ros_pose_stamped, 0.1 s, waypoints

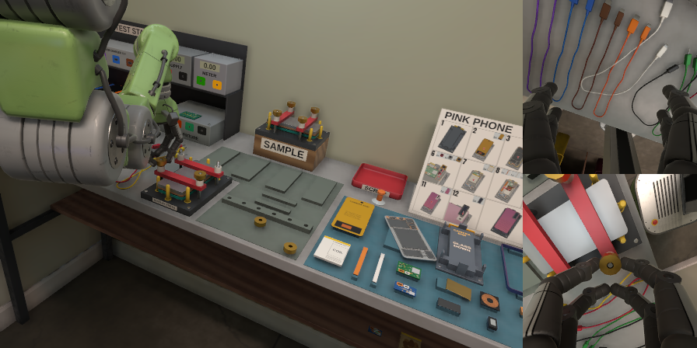R 468 73 81, 0 0 -100, -95 31 0, 21, tips 18 -18 147, 18 19 147, -18 7 143, -18 -7 143. L 496 480 146, 0 0 -100, 50 -87 0, 126, tips 18 74 147, 18 -74 147, -18 -74 147, -18 74 147. Base. Camera -122 -545 498, 77 43 -46, 54 -84 11
right_pose: {position: {x: 0.4684, y: 0.0726, z: 0.0812}, orientation: {x: 0.586, y: -0.810, z: 0.002, w: 0.001}}
right_gripper: {position: 0.0208}
right_thumb: {thumb_x: 0.0185, thumb_y: -0.0176, thumb_z: 0.1470}
right_index: {index_x: 0.0184, index_y: 0.0192, index_z: 0.1467}
right_middle: {middle_x: -0.0184, middle_y: 0.0073, middle_z: 0.1432}
right_ring: {ring_x: -0.0184, ring_y: -0.0073, ring_z: 0.1433}
left_pose: {position: {x: 0.4963, y: 0.4798, z: 0.1456}, orientation: {x: 0.966, y: 0.257, z: -0.001, w: 0.000}}
left_gripper: {position: 0.1261}
left_thumb: {thumb_x: 0.0184, thumb_y: 0.0740, thumb_z: 0.1466}
left_index: {index_x: 0.0184, index_y: -0.0741, index_z: 0.1465}
left_middle: {middle_x: -0.0184, middle_y: -0.0741, middle_z: 0.1465}
left_ring: {ring_x: -0.0184, ring_y: 0.0741, ring_z: 0.1465}
base: {forward: 0.0000, left: 0.0000, turn_left: 0.000}

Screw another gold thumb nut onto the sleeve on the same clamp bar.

right_pose: {position: {x: 0.4783, y: 0.0646, z: 0.0809}, orientation: {x: 0.261, y: -0.965, z: 0.002, w: -0.001}}
right_gripper: {position: 0.0063}
right_thumb: {thumb_x: 0.0184, thumb_y: -0.0105, thumb_z: 0.1450}
right_index: {index_x: 0.0184, index_y: 0.0077, index_z: 0.1427}
right_middle: {middle_x: -0.0184, middle_y: 0.0074, middle_z: 0.1429}
right_ring: {ring_x: -0.0184, ring_y: -0.0074, ring_z: 0.1429}
left_pose: {position: {x: 0.4967, y: 0.4798, z: 0.1452}, orientation: {x: 0.967, y: 0.256, z: 0.000, w: 0.002}}
base: {forward: -0.0004, left: -0.0002, turn_left: 0.000}
